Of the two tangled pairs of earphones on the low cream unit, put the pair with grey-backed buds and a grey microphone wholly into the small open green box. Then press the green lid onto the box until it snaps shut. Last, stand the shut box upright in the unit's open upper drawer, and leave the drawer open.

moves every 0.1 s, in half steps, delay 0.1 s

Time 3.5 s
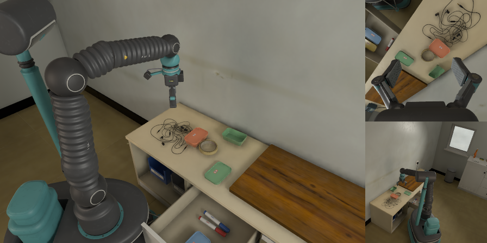C538 R485649476500600500496500600096e421582405

hold
R498512506499494502500
R495528514499486502500
R490548523499478504500
R487562530498470506500
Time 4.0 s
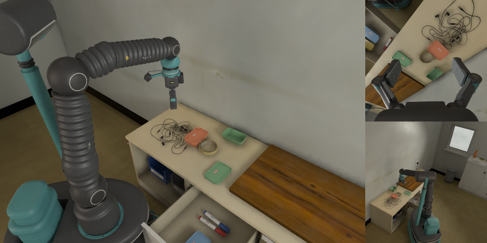C538 R485653478499600499489501599096e422582406

R486572537498466506500
R486576537498464506500
R486574537498464506500
R485574536498464506500
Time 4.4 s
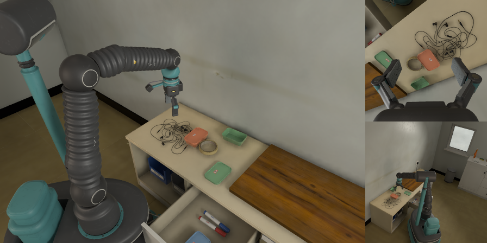C538 R482668485495600497465501594096e427584413

R486574535498466506500
R486574535498466506500
R488572536499466504500
R486570535499466504500
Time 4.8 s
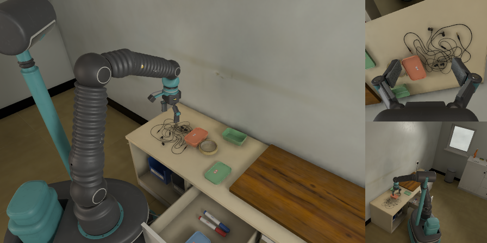C538 R479684493492599493442501581096e432587423

R488560529499470504500
R492546524499478504500
R495526514500486503500
R498510506
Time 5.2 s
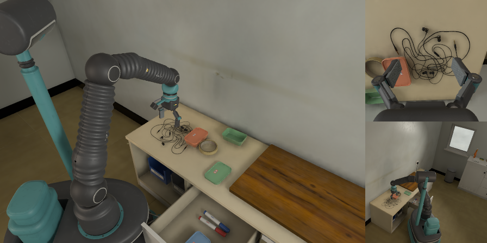C538 R477695499491599490427500569096e436591433

hold
hold
R500502500500500500460
R503514500502494497460
R506530499506484495460
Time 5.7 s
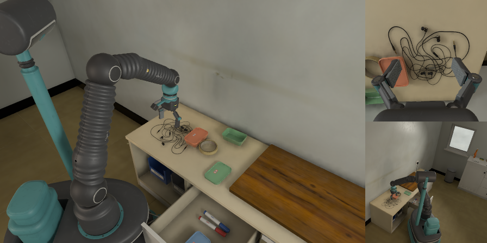C538 R477696499491599490426500568096e437592434

R507546498510476493500
R508554499512474491460
R507550498512476491460
R507544498510478493460
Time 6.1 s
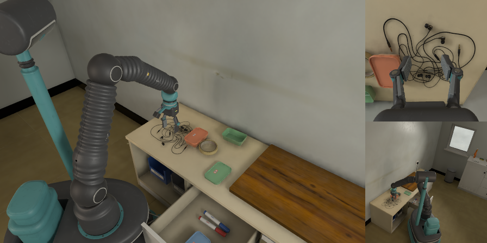C538 R478705499496600495417500556056e437592435

R504536498506486495460
R503530500
R500528500
R500528500
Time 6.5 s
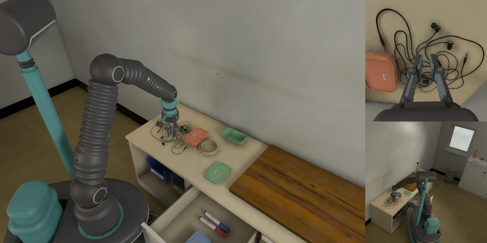C538 R479713499500600500412500547015e439594436

R500528500
R500526500
R500518500
hold
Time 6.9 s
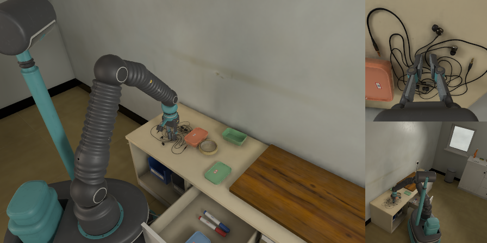C538 R479719499500600500412500547015e440595439

hold
R500506500502498501500
R500502500502498501485
hold
R500502500
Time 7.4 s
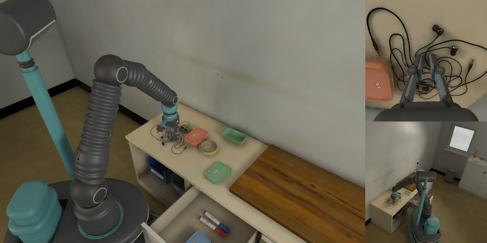C538 R479719499500600500411500546015e440595439

hold
hold
hold
hold
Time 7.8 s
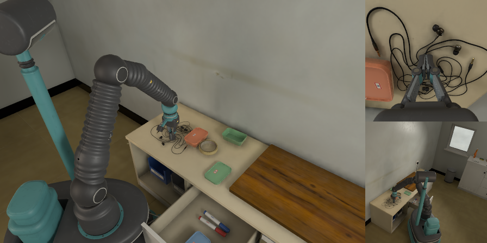C538 R479719499500600500411500546000e440595439

hold
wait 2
R499480502
R496460505500502500500
R495456509500506500500
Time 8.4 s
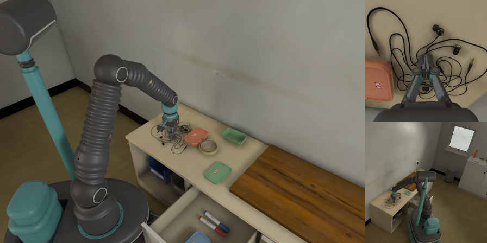C538 R479718499500600500411500546000e440595438

R491470511500512500500
R487482513500522500500
R485490513500530500500
R485496513500536500500
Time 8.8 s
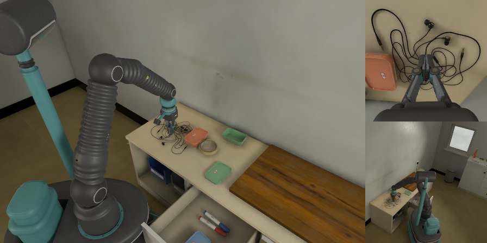C538 R477711501500600500416500554000e437593436

R483500515500538500500
R482500517500538500500
R481500515500536500500
R481500515502536501500
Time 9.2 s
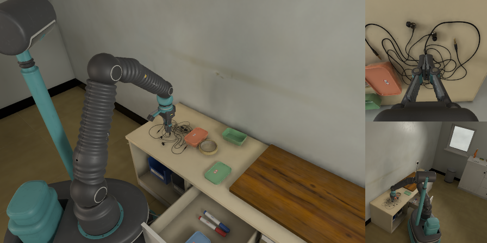C538 R474710504500600500433500574000e436593437

R481500515502536501500
R482500517500536500500
R483500515500534500500
R486500512500528500500
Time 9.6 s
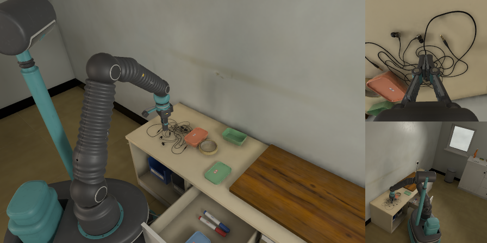C538 R470710508500600500455500589000e435594439

R490498510500520500500
R495500506500512500500
R499500502
hold
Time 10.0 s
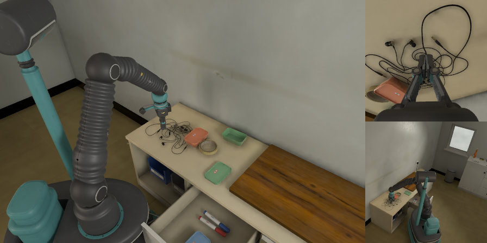C538 R467710510500600500470500595000e434594440

hold
R498514499
R495528496
R494534495
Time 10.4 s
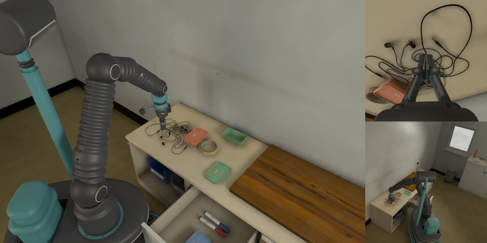C538 R467712510500600500470500595000e434594441

R495528496500500500540
R497516498
hold
hold
